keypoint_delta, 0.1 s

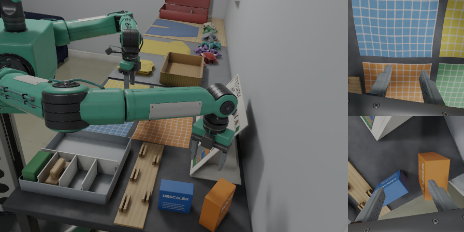R 157 538 615, 1 100 -1, 88 -1 -48, 76. L -141 547 1089, 0 100 1, 28 0 96, 49. Base. Camera 1523, 6 53 84, 99 -11 0

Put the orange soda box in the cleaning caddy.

R521508476503499505498499496 L500500500 B500500500
